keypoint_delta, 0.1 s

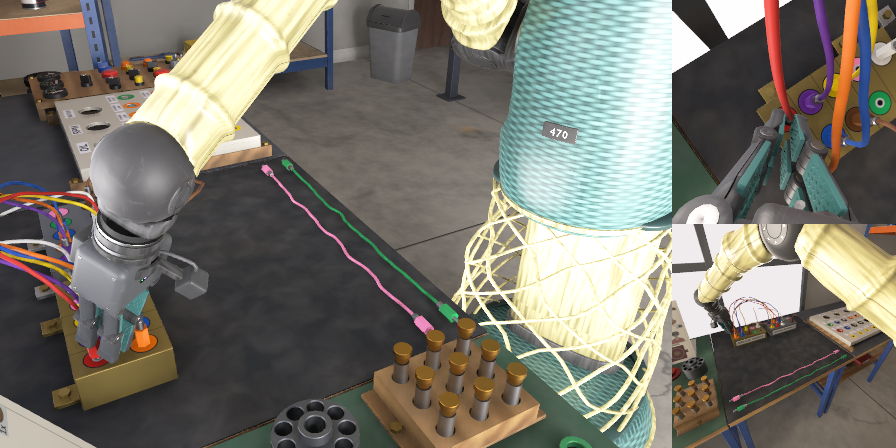R -253 438 501, -37 92 14, 37 1 93, 8. Base. Camera 531, 0 51 86, 100 0 0

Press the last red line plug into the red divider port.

R500510500505501507499500493 B500500500
